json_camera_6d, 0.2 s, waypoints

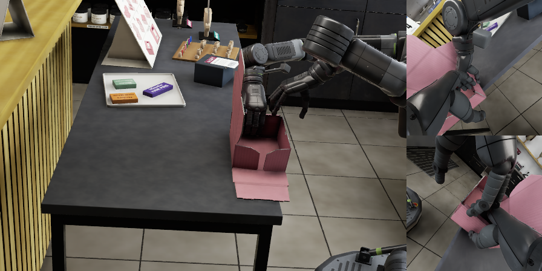R 157 -17 1897, -8 90 42, 9 42 -90, 2, tips 17 43 121, 19 61 125, 3 60 124, -12 60 120, -28 59 109. L 251 -70 1869, -14 89 43, 98 18 -7, 66, tips 15 -6 124, 21 -88 126, 3 -86 125, -13 -88 122, -28 -88 109. Base. Camera 1614, 7 -90 -43
{"right": {"position": [0.157, -0.017, 1.897], "rotation": [0.993, 0.036, 0.113, 0.087, 0.424, -0.901], "gripper": 0.002, "thumb": [0.017, 0.043, 0.121], "index": [0.019, 0.061, 0.125], "middle": [0.003, 0.060, 0.124], "ring": [-0.012, 0.060, 0.120], "little": [-0.028, 0.059, 0.109]}, "left": {"position": [0.251, -0.070, 1.869], "rotation": [0.138, -0.415, 0.899, 0.981, 0.182, -0.067], "gripper": 0.066, "thumb": [0.015, -0.006, 0.124], "index": [0.021, -0.088, 0.126], "middle": [0.003, -0.086, 0.125], "ring": [-0.013, -0.088, 0.122], "little": [-0.028, -0.088, 0.109]}, "base": [0.000, 0.000, 0.000]}

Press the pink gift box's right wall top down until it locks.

{"right": {"position": [0.156, -0.005, 1.904], "rotation": [0.994, 0.030, 0.109, 0.085, 0.436, -0.896], "gripper": 0.000, "thumb": [0.020, 0.074, 0.104], "index": [0.020, 0.040, 0.116], "middle": [0.004, 0.051, 0.120], "ring": [-0.012, 0.059, 0.120], "little": [-0.027, 0.059, 0.108]}, "left": {"position": [0.253, -0.056, 1.874], "rotation": [0.142, -0.415, 0.899, 0.985, 0.152, -0.085], "gripper": 0.068, "thumb": [0.015, -0.006, 0.124], "index": [0.021, -0.088, 0.126], "middle": [0.004, -0.090, 0.127], "ring": [-0.012, -0.088, 0.122], "little": [-0.028, -0.090, 0.110]}, "base": [0.000, 0.000, 0.000]}
